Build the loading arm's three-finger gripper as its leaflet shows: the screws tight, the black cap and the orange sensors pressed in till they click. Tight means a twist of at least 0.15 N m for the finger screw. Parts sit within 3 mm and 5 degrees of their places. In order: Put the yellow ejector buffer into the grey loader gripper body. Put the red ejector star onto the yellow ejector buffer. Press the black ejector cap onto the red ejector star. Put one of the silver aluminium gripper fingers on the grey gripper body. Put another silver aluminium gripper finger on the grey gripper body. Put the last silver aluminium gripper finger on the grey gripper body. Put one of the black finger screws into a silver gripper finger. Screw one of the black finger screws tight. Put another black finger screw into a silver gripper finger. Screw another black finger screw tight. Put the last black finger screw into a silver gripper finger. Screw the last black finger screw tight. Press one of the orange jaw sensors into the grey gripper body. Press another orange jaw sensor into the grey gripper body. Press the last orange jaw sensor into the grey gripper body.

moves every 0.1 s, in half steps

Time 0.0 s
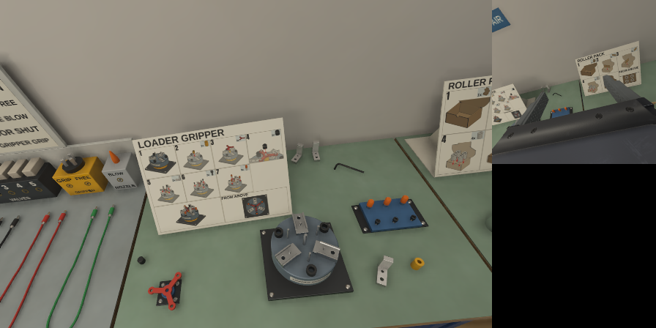C546 R648555313488538592599502512110e595534200

hold
B501505500
B504517500
B508533500
B510545499
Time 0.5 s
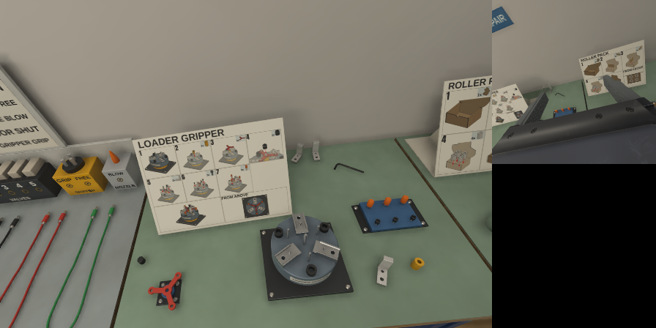C546 R639555315488538592599502512110e588534202

B511549499
B510545500
B508535500
B505521500
R507500499
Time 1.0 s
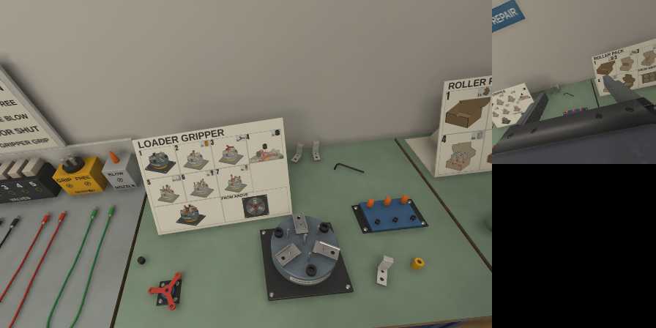C546 R619554319489538592599502512110e567534205

hold
hold
hold
hold
hold
hold
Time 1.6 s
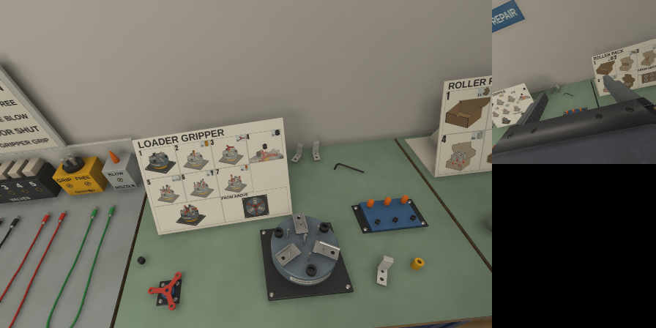C546 R620555318489538592599502512110e567534205

R493504517500496500460
R487514533500492497460
R480542537497492500460
R473570530494492503460
R469588520491494502460
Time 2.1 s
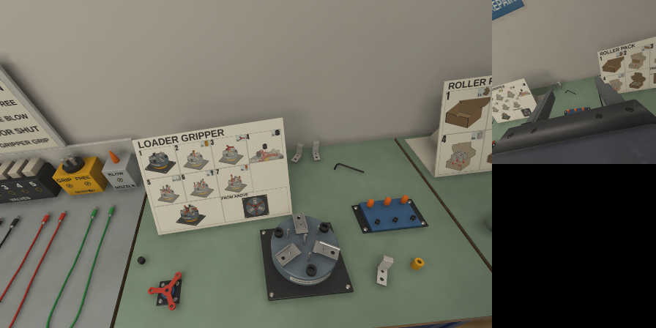C546 R616563325483540590598502517081e573532207

R470598511490496501460
R471602504489496499464
R473602500486498499500
R475602496485498498500
R474602492485496498500
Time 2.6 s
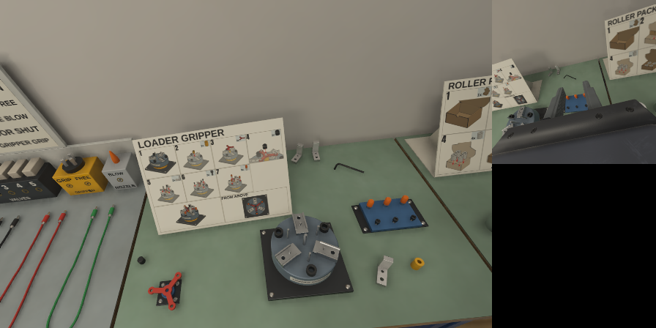C546 R608590327481550584598504520036e578531210

R474604492485496498500
R474604489483496496500
R474602486479496495500
R473600482479496495500
R473602479479494492500
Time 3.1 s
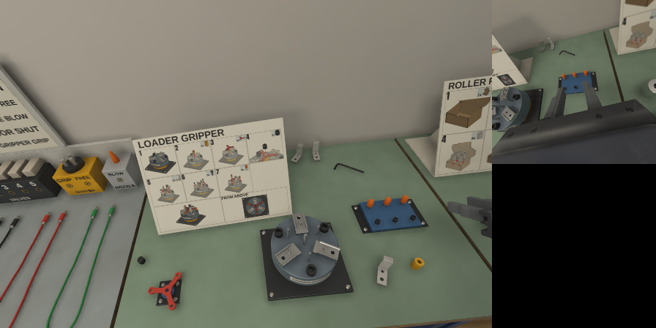C546 R600621323480566573597504523036e584530219

R474602475479492492500
R473602470478490490500
R473596467478490490500
R476582468479490492500
R482564471483492493500
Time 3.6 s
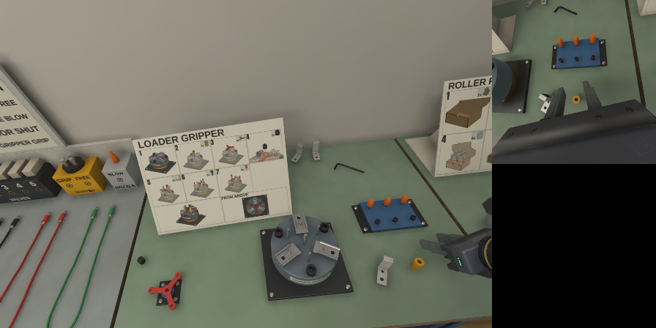C546 R593646315481580557595501531036e590530235

R487542479489494494500
R492524485493496495500
hold
R500502497
hold
hold
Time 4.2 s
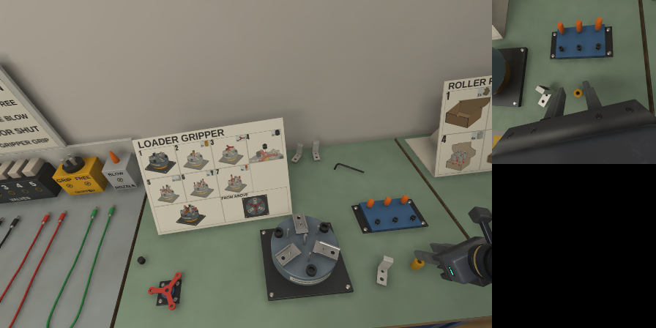C546 R591651313482583553594500533036e591531239

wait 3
R501506501
R501514501
R500522500
R500528500
R500532500
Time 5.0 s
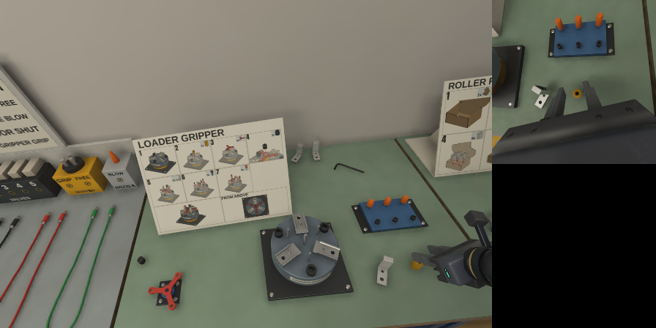C546 R591656313482583553594500533036e592532245

R500532500
R501530499
R501528499
R500524500
R500516500
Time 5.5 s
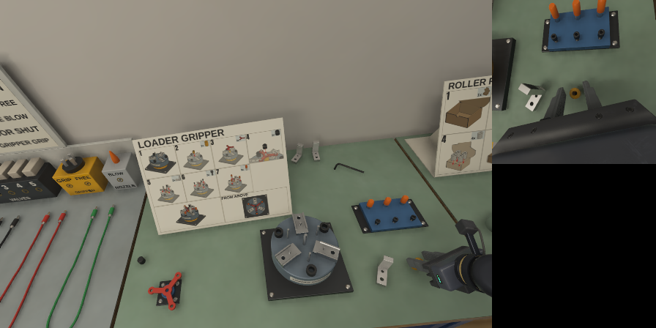C546 R591664313482583553594500533036e595535255

R501508499
hold
hold
R500498500500500500476
hold
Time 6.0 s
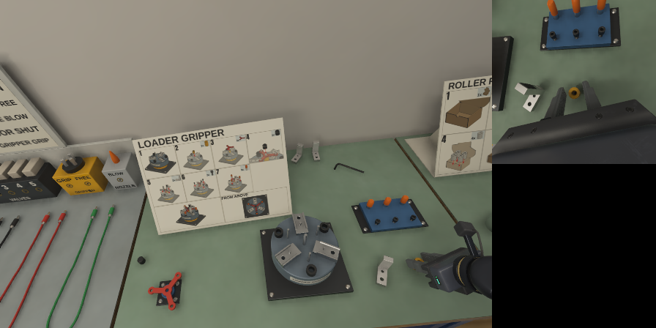C546 R591665313482583553594500533030e595536257

hold
hold
hold
R500492500
R500484500
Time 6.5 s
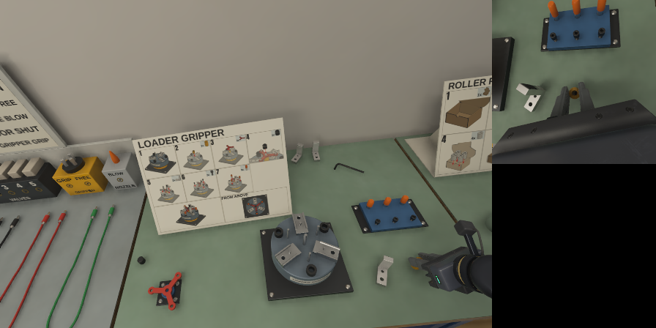C546 R591664313482583553594500533020e595536256

R499472499
R500462500
R501462499
R501468499
R501482499
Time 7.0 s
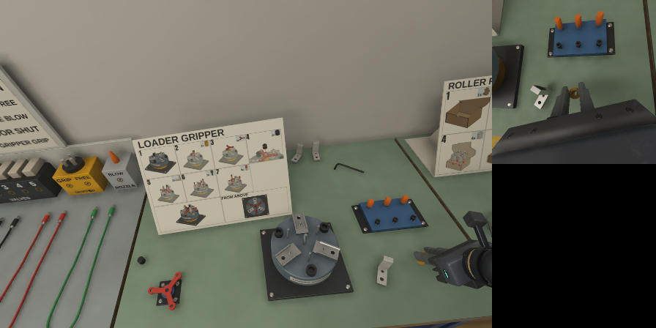C546 R591655313482583553594500533020e592532245

R501494499
hold
hold
R493496501503484492500
R483490502507466483500
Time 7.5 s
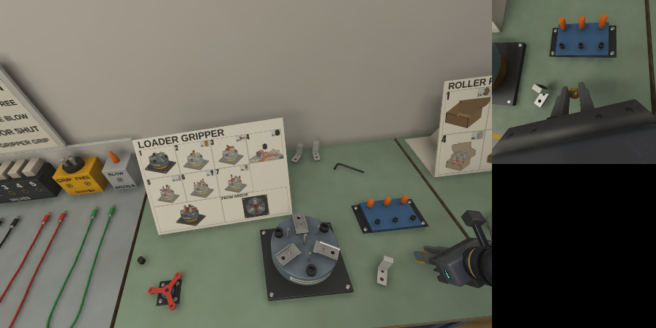C546 R590654313481583553591495541020e592532243

R476484503511446474500
R470480503516432467500
R464478502518422463500
R463476504519416459500
R463476504521414457500
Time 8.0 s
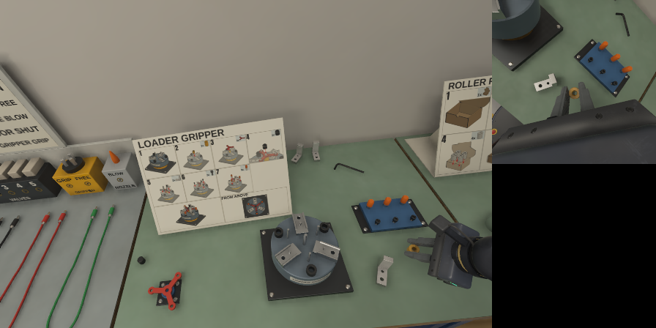C546 R581649314475583550538461584020e589531238

R464476502522416459500
R463474504524414457500
R463476504524414457500
R464476502522416459500
R463474504525414459500
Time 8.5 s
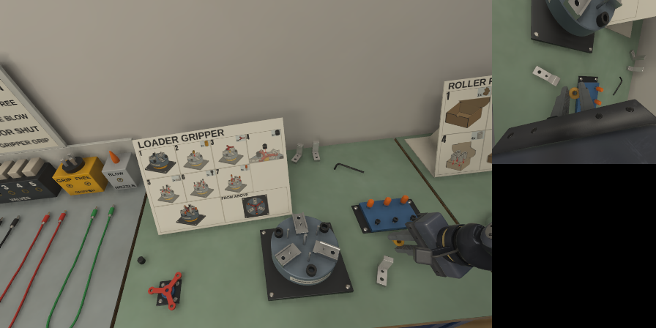C546 R571642315471584545451446569020e587530233

R464476502525416459500
R466478504524416457500
R464476502524416457500
R463476504526416457500
R463476504526414457500
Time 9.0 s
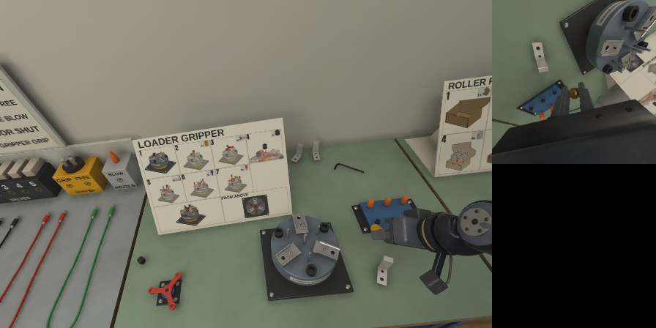C546 R561636316471586542405470496020e586530229

R464478505524416457500
R464478505524416457500
R463478504524416457500
R463476504525416456500
R463478504525416456500
